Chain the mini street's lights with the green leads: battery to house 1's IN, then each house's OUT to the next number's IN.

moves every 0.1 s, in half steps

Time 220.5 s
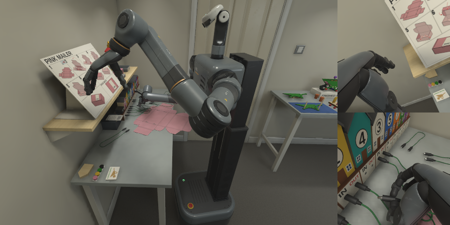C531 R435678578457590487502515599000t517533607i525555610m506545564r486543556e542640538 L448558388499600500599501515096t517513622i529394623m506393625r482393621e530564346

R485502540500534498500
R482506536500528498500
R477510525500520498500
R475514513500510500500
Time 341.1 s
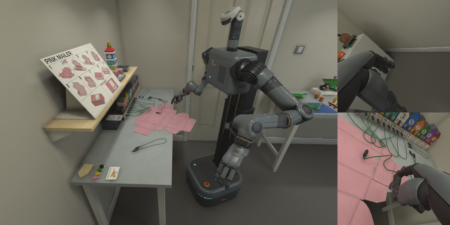C531 R525669566500600500422500563000t535578594i529610621m506541565r487537560e598618620 L557645368499600499571501570096t517513622i529394623m506393625r482393621e661607422

B499499421
B499499425
B499499430
B499499434
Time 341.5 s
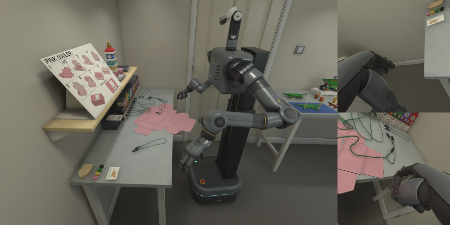C531 R537669584500600500438500578000t535578594i529610621m506541565r487537560e620618621 L524645384499600500585501553096t517513622i529394623m506393625r482393621e637607413

L502500500 B499499438
B499499444
B499498450
B499498456
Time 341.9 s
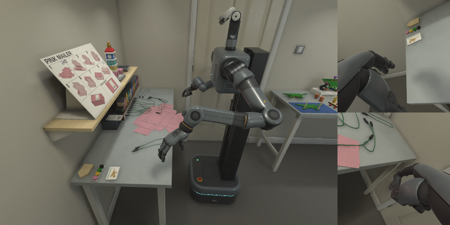C531 R548669595500600500452500587000t535578594i529610621m506541565r487537560e637618618 L503645400499600500592501538096t517513622i529394623m506393625r482393621e618607410

L502500499 B499498462
B499498469
B499498476
L501498497 B499498483
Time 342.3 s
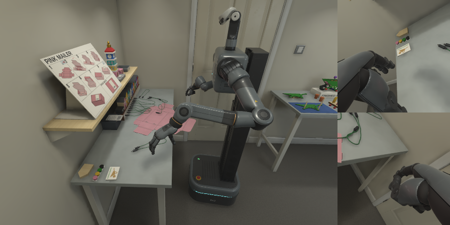C531 R554669600500600500459500591000t535578594i529610621m506541565r487537560e646618615 L493645409499600500595501530096t517513622i529394623m506393625r482393621e608607410

R499500498 L503500496 B500498490
B502498499
L500500500 B511498514
B524499533
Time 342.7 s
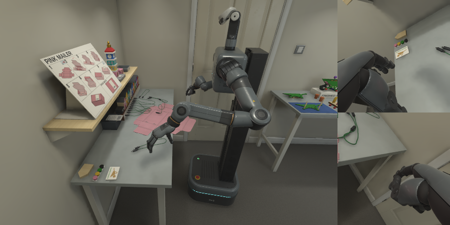C531 R553668601499600500460500592000t535578594i529610621m506541565r487537560e646618615 L491645411499600500596501529096t517513622i529394623m506393625r482393621e604607411

R494502501 L496502500 B537501557
R487502500 B547502576
L494504496 B553504580
L499502496 B553504578
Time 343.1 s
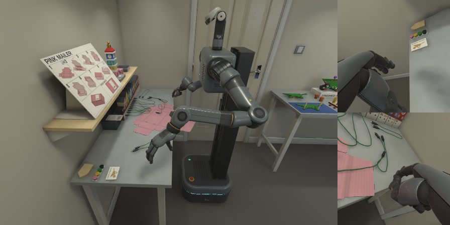C531 R518669592500600500444500583000t535578594i529610621m506541565r487537560e613618621 L492645393499600499589501546096t517513622i529394623m506393625r482393621e604607413

B549504573
B540503560
L502498502 B527503542
B514502523
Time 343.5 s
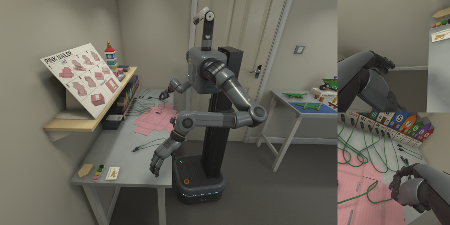C531 R493669579501600500433500574000t535578594i529610621m506541565r487537560e579618622 L497646379500600500581500559096t517513622i529394623m506393625r482393621e605607416

R508498503 L504498501
L504496503
hold
hold
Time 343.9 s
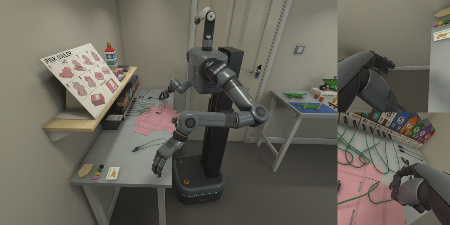C531 R494669579500600500432500574000t535578594i529610621m506541565r487537560e577618622 L498645379499600499581501559096t517513622i529394623m506393625r482393621e605607416

L496502499
L498502498
hold
hold
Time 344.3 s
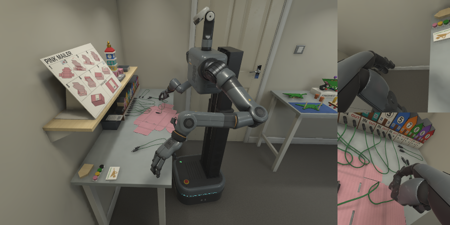C531 R494669579500600500432500574000t535578594i529610621m506541565r487537560e577618622 L497645379499600500581501559096t517513622i529394623m506393625r482393621e604607416

hold
B500500500
Rt500495505
Rt498477521i500499502m500500502
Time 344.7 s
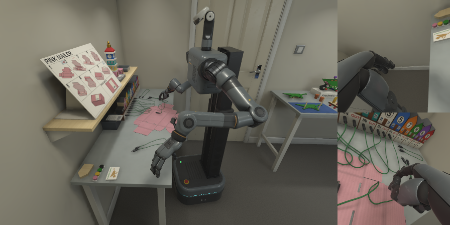C531 R494669579500600500433500574000t535575597i529610621m506541565r487537560e577618622 L497645379499600500581501559096t517513622i529394623m506393625r482393621e604607416

Rt492448530i500497502m500501505r500501503
Rt487431524i499495503m500501506r500502505
Rt485434508m500503507r500502506
Rt489457498m500502505r500502504
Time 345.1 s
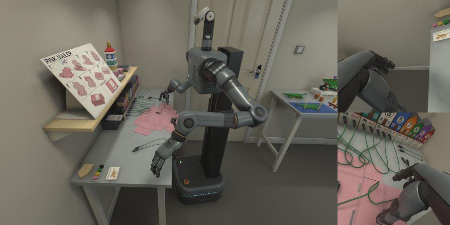C531 R494669579500600500433500574057t521501626i529606624m506542573r487539565e577618622 L497645379499600500581501559096t517513622i529394623m506393625r482393621e604607416

Rt494478495m500502503
hold
hold
hold
hold
